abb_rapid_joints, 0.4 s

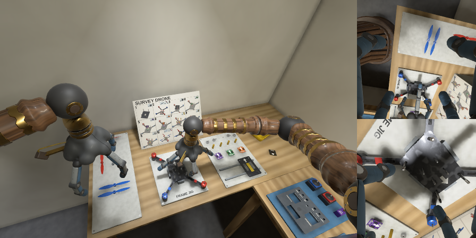R joints 40 66 -100 114 63 -91 75, 567 -80 73, 2 -1 -100, 100 1 2, 111, tips 0 -65 179, 146 0 157, 0 65 179, -146 0 157. L joints 70 93 -83 134 97 -93 -58, 495 294 320, 0 0 -100, 54 84 0, 150, tips 0 85 179, 85 0 179, 0 -85 179, -85 0 179. Torso joints 431. Base. Camera 116 170 852, 68 -28 -68, -33 -94 6
T_ROB_R: MoveAbsJ [40.0,66.4,-99.5,114.1,63.4,-91.3,75.2], vmax, fine, tool0;
T_ROB_R: g_MoveTo 110.6;
T_ROB_R: Set_thumb [0.0,-64.8,179.2];
T_ROB_R: Set_index [146.3,0.0,157.4];
T_ROB_R: Set_middle [-0.1,65.3,179.0];
T_ROB_R: Set_ring [-145.6,0.0,157.4];
T_ROB_L: MoveAbsJ [69.6,93.2,-83.2,133.7,96.8,-92.8,-58.3], vmax, fine, tool0;
T_ROB_L: g_MoveTo 149.6;
T_ROB_L: Set_thumb [0.0,84.5,178.6];
T_ROB_L: Set_index [84.7,0.4,178.9];
T_ROB_L: Set_middle [0.0,-84.6,178.8];
T_ROB_L: Set_ring [-84.7,0.0,178.6];
Set_torso [430.8];
Set_base [0.0,0.0,0.0];

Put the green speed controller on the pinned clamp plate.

T_ROB_R: MoveAbsJ [53.3,69.2,-101.8,116.1,65.6,-89.1,65.2], vmax, fine, tool0;
T_ROB_R: g_MoveTo 74.2;
T_ROB_R: Set_thumb [0.0,-44.0,179.3];
T_ROB_R: Set_index [146.4,0.0,157.2];
T_ROB_R: Set_middle [-0.1,46.3,179.1];
T_ROB_R: Set_ring [-145.7,0.0,157.2];
T_ROB_L: MoveAbsJ [69.6,93.3,-83.1,133.6,96.9,-92.9,-58.4], vmax, fine, tool0;
T_ROB_L: g_MoveTo 150.0;
T_ROB_L: Set_thumb [0.0,84.8,178.6];
T_ROB_L: Set_index [85.1,0.4,178.9];
T_ROB_L: Set_middle [0.0,-85.0,178.8];
T_ROB_L: Set_ring [-85.0,0.0,178.5];
Set_torso [429.8];
Set_base [0.1,0.1,0.0];
